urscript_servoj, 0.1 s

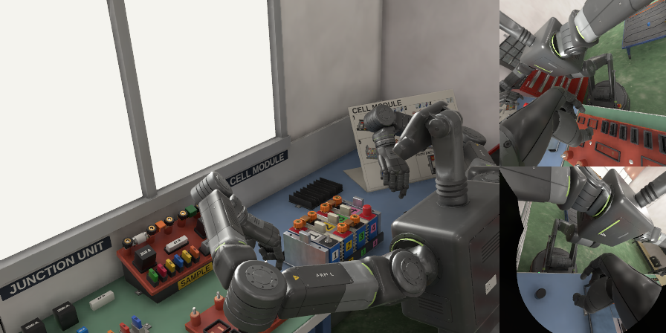R joints 98 57 -64 112 138 -109 -77, 329 -223 973, 0 0 -100, -85 52 0, 17, tips 14 24 124, 15 70 125, 6 43 74, -10 40 66, -21 39 60. L joints 149 70 -121 103 146 -110 -99, 328 334 1004, 0 0 -100, 76 65 0, 20, tips 15 -22 124, 15 -71 126, 7 -43 74, -10 -40 66, -22 -39 59. Torso joints 175. Base. Camera -412 1020 1724, 68 -61 -41, -69 -72 -8
servoj([1.7152, 0.9898, -1.1194, 1.9511, 2.4112, -1.9008, -1.3480]) # right
rq_move(209) # right
set_thumb([0.014, 0.024, 0.124]) # right
set_index([0.015, 0.070, 0.125]) # right
set_middle([0.006, 0.043, 0.074]) # right
set_ring([-0.010, 0.040, 0.066]) # right
set_little([-0.021, 0.039, 0.060]) # right
servoj([2.5928, 1.2208, -2.1163, 1.8016, 2.5466, -1.9217, -1.7200]) # left
rq_move(202) # left
set_thumb([0.015, -0.022, 0.124]) # left
set_index([0.015, -0.071, 0.126]) # left
set_middle([0.007, -0.043, 0.074]) # left
set_ring([-0.010, -0.040, 0.066]) # left
set_little([-0.022, -0.039, 0.059]) # left
set_torso([0.175])
set_base([0.000, 0.000, 0.0000])

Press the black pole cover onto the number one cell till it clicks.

servoj([1.6880, 0.9800, -1.1241, 1.9451, 2.3975, -1.9941, -1.4971]) # right
rq_move(210) # right
set_thumb([0.015, 0.024, 0.124]) # right
set_index([0.015, 0.069, 0.125]) # right
rq_move(201) # left
set_index([0.015, -0.072, 0.126]) # left
set_little([-0.021, -0.039, 0.059]) # left
